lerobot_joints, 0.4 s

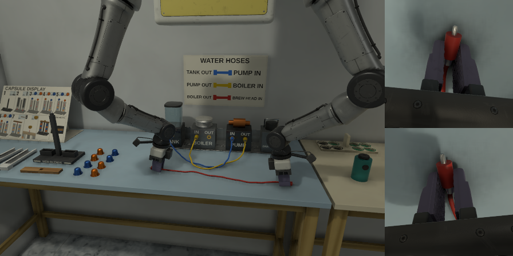R joints -17 34 -51 90 2 -64 153, 111 -262 16, -2 -19 -98, -99 11 0, 14. L joints -19 23 -36 88 -3 -66 125, 167 234 16, 2 19 -98, 99 -12 0, 14. Torso joints 661. Base. Camera -822 -46 549, 93 13 -34, 13 -99 -1
{"right_j1.pos": -16.7, "right_j2.pos": 34.0, "right_j3.pos": -51.1, "right_j4.pos": 90.5, "right_j5.pos": 1.9, "right_j6.pos": -63.5, "right_j7.pos": 153.2, "right_grip.pos": 15, "left_j1.pos": -18.7, "left_j2.pos": 22.6, "left_j3.pos": -36.0, "left_j4.pos": 87.9, "left_j5.pos": -3.2, "left_j6.pos": -65.6, "left_j7.pos": 125.3, "left_grip.pos": 15, "t1.pos": 660.7, "forward.pos": 0.0, "left.pos": 0.0, "turn_left.pos": 0.0}

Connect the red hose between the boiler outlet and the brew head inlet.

{"right_j1.pos": -16.1, "right_j2.pos": 37.2, "right_j3.pos": -52.0, "right_j4.pos": 96.6, "right_j5.pos": 2.7, "right_j6.pos": -66.8, "right_j7.pos": 148.9, "right_grip.pos": 0, "left_j1.pos": -18.2, "left_j2.pos": 24.7, "left_j3.pos": -38.3, "left_j4.pos": 93.8, "left_j5.pos": -2.6, "left_j6.pos": -70.0, "left_j7.pos": 122.7, "left_grip.pos": 0, "t1.pos": 661.2, "forward.pos": 0.0, "left.pos": 0.0, "turn_left.pos": 0.0}
